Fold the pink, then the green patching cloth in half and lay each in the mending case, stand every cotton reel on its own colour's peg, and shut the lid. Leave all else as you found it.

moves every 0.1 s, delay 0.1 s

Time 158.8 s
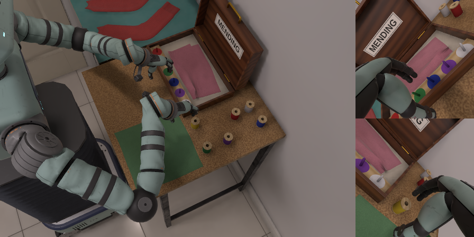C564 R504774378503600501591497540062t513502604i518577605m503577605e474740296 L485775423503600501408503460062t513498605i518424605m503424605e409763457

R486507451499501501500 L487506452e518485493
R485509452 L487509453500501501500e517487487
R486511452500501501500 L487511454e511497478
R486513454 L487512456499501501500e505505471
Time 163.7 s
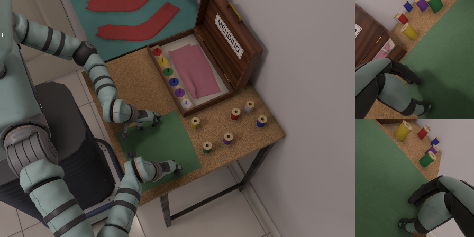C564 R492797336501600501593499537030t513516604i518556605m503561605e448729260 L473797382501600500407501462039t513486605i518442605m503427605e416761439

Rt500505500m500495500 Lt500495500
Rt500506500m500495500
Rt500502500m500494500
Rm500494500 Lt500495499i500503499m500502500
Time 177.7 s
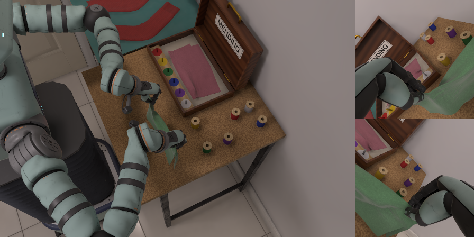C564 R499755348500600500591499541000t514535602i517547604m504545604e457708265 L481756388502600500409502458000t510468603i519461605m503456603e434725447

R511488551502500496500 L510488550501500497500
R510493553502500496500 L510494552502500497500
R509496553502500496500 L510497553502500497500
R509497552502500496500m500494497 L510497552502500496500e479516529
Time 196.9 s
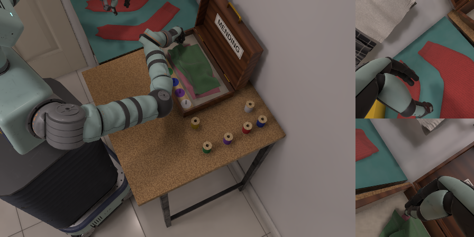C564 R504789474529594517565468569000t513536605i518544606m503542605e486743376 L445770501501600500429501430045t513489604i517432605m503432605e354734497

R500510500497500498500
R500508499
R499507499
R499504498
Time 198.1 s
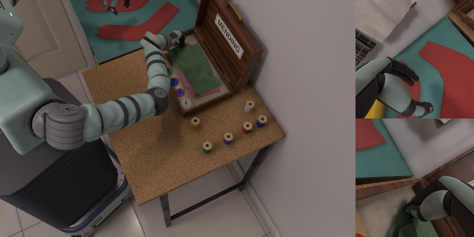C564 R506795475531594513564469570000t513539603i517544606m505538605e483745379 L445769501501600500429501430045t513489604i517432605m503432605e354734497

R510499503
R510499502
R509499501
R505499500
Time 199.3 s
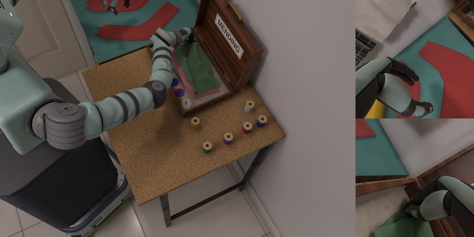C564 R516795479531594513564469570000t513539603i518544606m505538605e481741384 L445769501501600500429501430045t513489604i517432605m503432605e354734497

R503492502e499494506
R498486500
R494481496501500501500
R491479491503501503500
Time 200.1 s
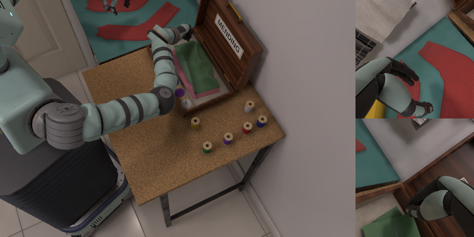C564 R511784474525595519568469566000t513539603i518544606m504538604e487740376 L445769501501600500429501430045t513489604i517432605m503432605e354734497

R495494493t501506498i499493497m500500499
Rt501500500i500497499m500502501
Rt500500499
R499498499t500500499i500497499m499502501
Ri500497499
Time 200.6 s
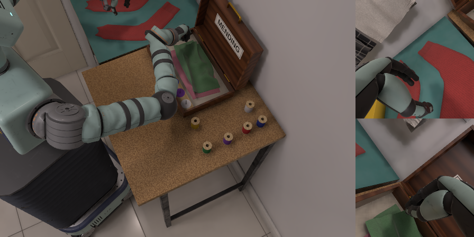C564 R509782472523595520570469565000t513538604i518545606m504539604e489740373 L445770501501600500429501430045t513489604i517432605m503432605e354734497

R500501498499501502500t499498500i500500499m499504501
R502504498498502504500t499492501i500505500m499509501
R502506498497503505500t499489501i501508500m499511501
R502507498496504505500i500507500m500509500
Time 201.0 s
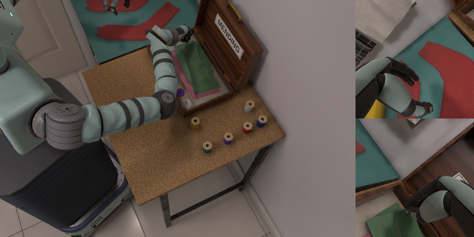C564 R509783471520596519571472564000t512536603i518545605m503543605e489740373 L445769501501600500429501430045t513489604i517432605m503432605e354734497

R503507497495504505500m501505500
R503506497495503505500t501497500
R502506497496503505500t501499500
R502506498496503505500
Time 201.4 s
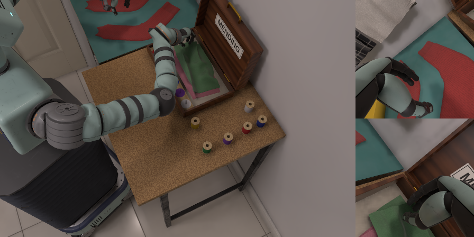C564 R511787470513598511577483562013t512527604i518552605m503551605e487740376 L445770501501600500429501430045t513489604i517432605m503432605e354734497

R501506498497502504500t500501501i499499500e497497507
R500506498e498499505
R500507498500501500500e497502503
R499507499
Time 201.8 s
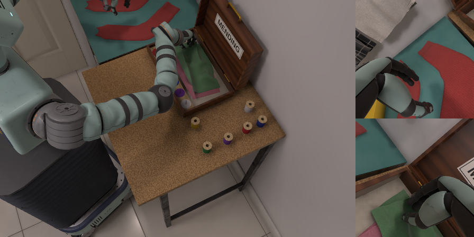C564 R511791470508599507579490560012t512527605i518552605m503552605e486740378 L445770501501600500429501430045t513489604i517432605m503432605e354734497

R499504499
hold
hold
hold
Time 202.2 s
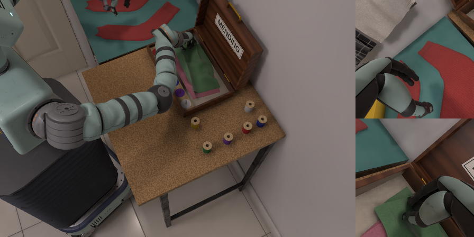C564 R511793470508599507580489560012t512527605i517551605m503552605e486741378 L445770501501600500429501430045t513489604i517432605m503432605e354734497

hold
hold
R500498498
hold
R500498498
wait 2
R496499497
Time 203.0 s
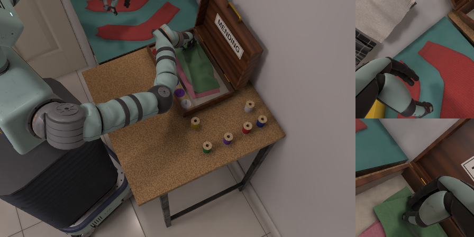C564 R511793469508599507580489560012t512527605i517551605m503552605e486740378 L445770501501600500429501430045t513489604i517432605m503432605e354734497

R492500495
R491499495
R491498495
R491499495
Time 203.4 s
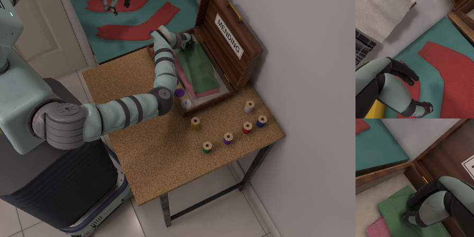C564 R509793468508599507580489560011t512527605i517551605m503552605e486741376 L445770501501600500429501430045t513489604i517432605m503432605e354734497

R491499495
R492498495
R492498495
hold
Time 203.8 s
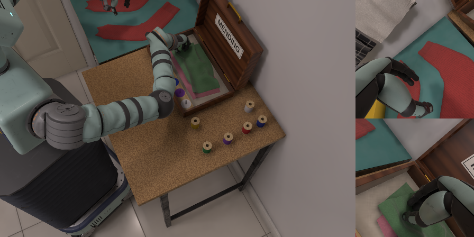C564 R505793467508599507580489560011t512528605i517551605m503552605e486743375 L445770501501600500429501430045t513489604i517432605m503432605e354734497

hold
hold
hold
R499490499
R499482499500499500500t500495500i500504500m500504500
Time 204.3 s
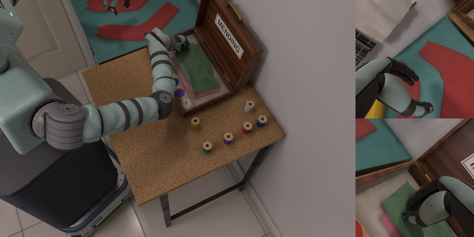C564 R504793466508599507580489560011t512528605i517551605m503552605e486743374 L445770501501600500429501430045t513489604i517432605m503432605e354734497

R500483501499497500500
R502488502498494499500
R503493503497492499500
R503496503496491499500
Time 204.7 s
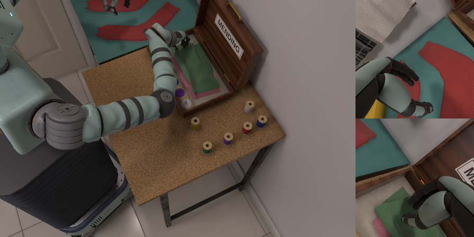C564 R504787467509599506577490564019t512524605i517555605m503555605e488740374 L445769501501600500429501430045t513489604i517432605m503432605e354734497

R502497503496490498500
R502498503496490498500
R502498503496490499500
R502498503496490499500
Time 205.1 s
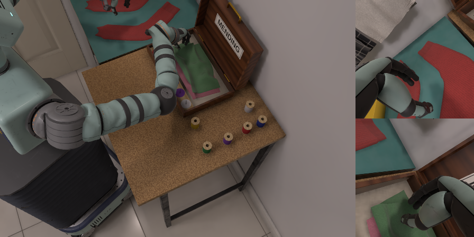C564 R506787468510599500566493575020t512523605i517555605m503555605e488738376 L445770501501600500429501430045t513489604i517432605m503432605e354734497

R503498503496490498500
R503498503496490498500
R502498503496490499500
R502498503496491499500
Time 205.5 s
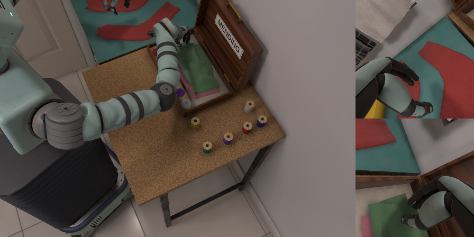C564 R507787470513599496554497584020t512523605i517555605m503555605e488736378 L445770501501600500429501430045t513489604i517432605m503432605e354734497

R503498503497491498500
R502498503497490498500
R502498503496490499500
R503497503496490499500
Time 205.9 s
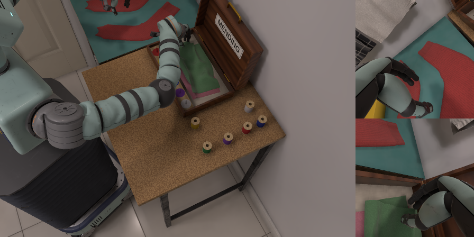C564 R509787472516598492541501591020t512523605i517555605m503555605e488734380 L445770501501600500429501430045t513489604i517432605m503432605e354734497

R503498503496490498500
R502498503496490498500
R501498503496490499500
R501500502496491499500
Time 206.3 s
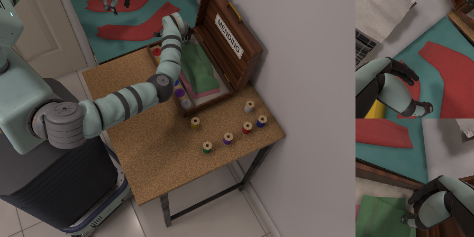C564 R510787474520597488526506596020t512523605i517555605m503555605e486732384 L445770501501600500429501430045t513489604i517432605m503432605e354734497

R501504501497493499500
R501508501499495499500
R501511500
R500513499
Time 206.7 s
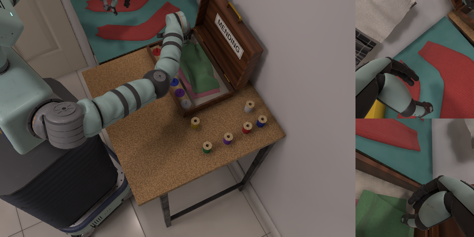C564 R511789475522597486515510598020t512523605i517555605m503555605e483732387 L445770501501600500429501430045t513489604i517432605m503432605e354734497

R499511498
R499508498
R499504498
hold
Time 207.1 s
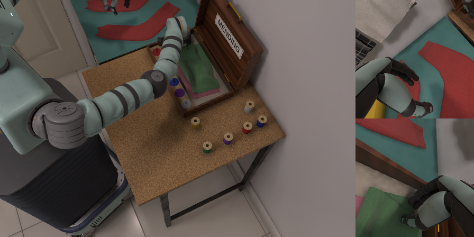C564 R512794475522597487515510598020t512523605i517555605m503555605e481734388 L445769501501600500429501430045t513489604i517432605m503432605e354734497

R500501498499500500500i501501500
hold
hold
R499501497i501502501
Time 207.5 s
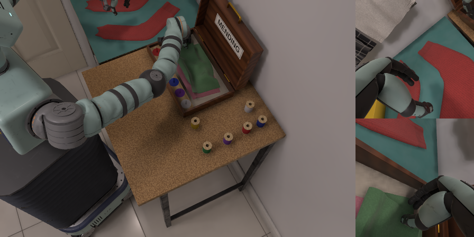C564 R512794476523596487515510598020t512523605i517554605m503555605e481734389 L445770501501600500429501429045t513489604i517432605m503432605e354734497

R499501497500502500500t501499499i501504501m500501500
R498501497499508501500i501504501
R498501497499513502500t501498500i501506501m500503500
R498501497500515501500t500498500i501506501e496497506
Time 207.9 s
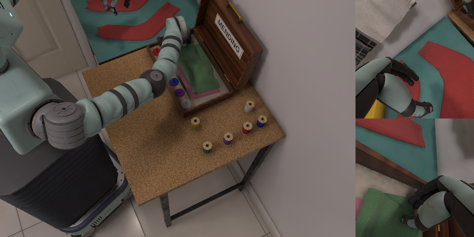C564 R511794475521597485520510597021t513522604i518555605m503556605e481734389 L445769500501600500429501430045t513489604i517432605m503432605e354734497

R498501497501515501500t500496500i501508501m500504500
R498501497501515501500i500509501
R498501497501515502500t500497500i500510501m500503500
R498501497501514502500t500496500i500512501m500504500
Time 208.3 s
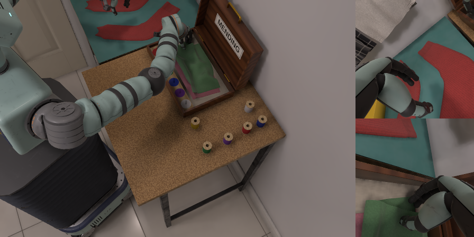C564 R511794475516597483541510591027t513519604i518557605m503560605e480733390 L445769501501600500429501430045t513489604i517432605m503432605e354734496

R498501496502513501500i500512500
R498501496502512501500t500495500i500516500m500505500
R498501497501510501500t500497500i500514500m500502500
R498501497501509501500t500494501i500516500m500505500
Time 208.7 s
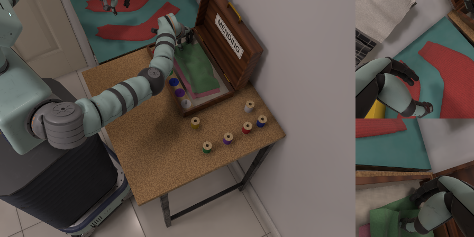C564 R509794474510598483559508581037t512515604i518565605m503565605e479734391 L445769501501600500429501430045t513489604i517432605m503432605e354734496

R499501497501507501500i501515500
Rt501495500
R500501498500501500500t501497500
hold
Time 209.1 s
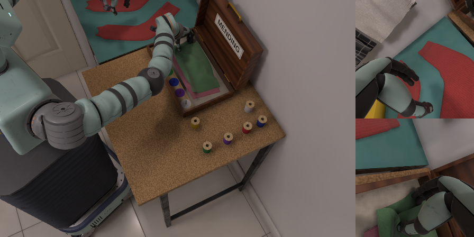C564 R509794474508598484564507576047t512510605i517572605m503568605e479734390 L445769501501600500429501430045t513489604i517432605m503432605e354734496

Rt500500499i501506499
Rt500504500i500502500m500499500
R500501498499504500500
R498501498498510497500t500502500i500499500m501500500
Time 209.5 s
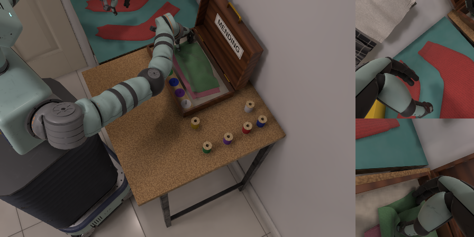C564 R509794474508598484565507576048t513510604i518574605m503569605e479734390 L445769501501600500429501430045t513489604i517432605m503432605e354734496

R497501497496514495500t500496500m500503500
R497501497495514495500t500494500i500498500m500504500
R497501497494513497500t500492500i500499501m500505500
R497500497493511499500t500492500i500501501m500505500
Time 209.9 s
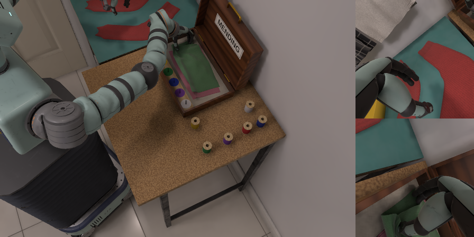C564 R507794474511597476580506560053t512507605i518575605m503572605e472733398 L445770501501600500429501429045t513489604i517432605m503432605e354734497

R497500496494509500500t500495500m500504500
R498500494495508502500t500495500i499503500m500506500
R498500493497506503500t500496500i499503500m500505500
R497500493498503503500t500494500i499506500m500506500
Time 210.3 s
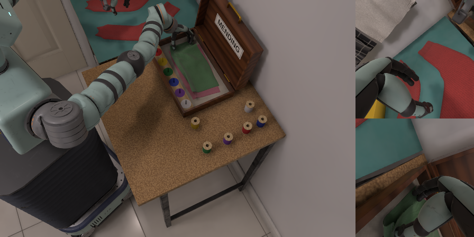C564 R506793474507595470585510551065t512501605i518579605m503578605e463731405 L445770501501600500429501430045t513489604i517432605m503432605e354734496

R497500493
R497500493t500495500i499506500m500505500
R498500493499502501500i499506499
hold
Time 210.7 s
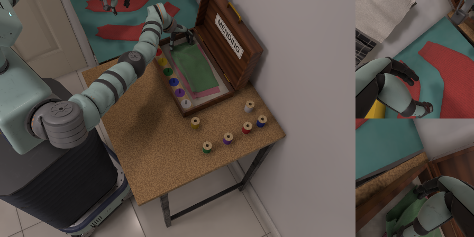C564 R505793473505595469586512550075t512495605i518584606m503582605e464731404 L445769501501600500429501430045t513489604i517432605m503432605e354734496

hold
Rm500501500
Ri500502499
R500497496i500501499
R500490496
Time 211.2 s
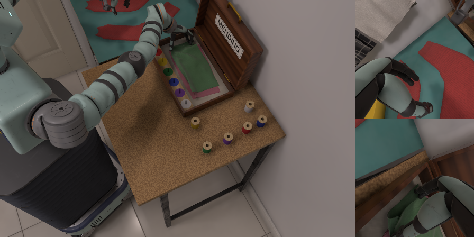C564 R505793473505595468586512549078t512494605i517585605m503584605e464731404 L445769501501600500429501430045t513489604i517432605m503432605e354734496

R500485495501500501500t501505500i501498500m500495500
R499485494503500500500t501510500i501493499m500489500
R499485492506500499500t500511500i501493499m500489500e525500482
R500485489509501499500t500510500m500488500e529501476
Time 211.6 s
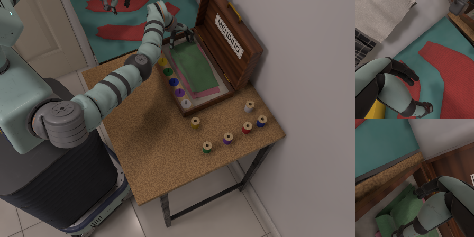C564 R505789472505595470586511550069t513499605i517581607m503580605e470731400 L445770501501600500429501430045t513489604i517432605m503432605e354733497

R501486487511501500500t500508500i500493499m500495500e529503472
R501487487513501499500t500504500i500496500m500495500
R500486488513501499500t500503500i500495500
R500486489512501499500t500500499i500499500m500499500
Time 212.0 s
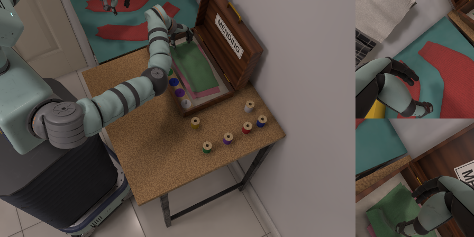C564 R505784468507599486587501550050t513509605i518572605m503570606e483732387 L445770501501600500429501430045t513489604i517432605m503432605e354734497

R500488489511500499500t500507499i500495500m500497499
R500491491509500500500t500501500i500497500m500499500
R500494494505500500500t500505500i500495500m500497500
R500496497502500500500t500498500i500499500m500501500
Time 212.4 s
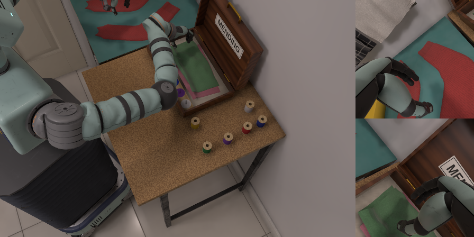C564 R506779464508600504587491549043t513512604i518568605m504567605e490733376 L445769501501600500429501430045t513489604i517432605m503432605e354734497

R499498499
Rt500498500i500501500m500501500
hold
hold
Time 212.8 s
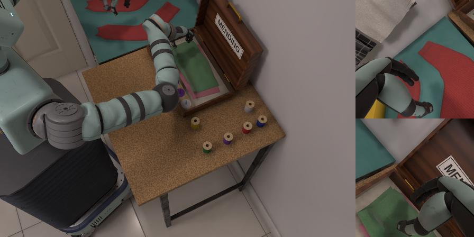C564 R506778464508600505587491549044t513511604i518567605m504568605e490733376 L445770501501600500429501430045t513489604i517432605m503432605e354734497

R503496491500503500500
R506492481500506501500
R510488469499508501500
R514486460499510502500
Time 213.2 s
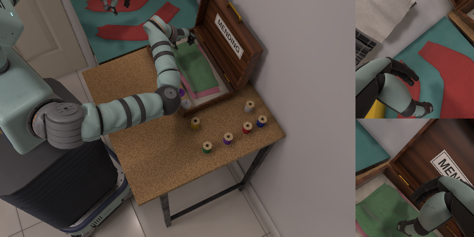C564 R508776457508600504590492542044t513511604i518567605m504568605e493733370 L445770501501600500429501430045t513489604i517432605m503432605e354734497

R519488456499511502500e514492470
R522490456499512502500e512490469
R525494456499514502500e509493470
R528498457499515501500e507495472
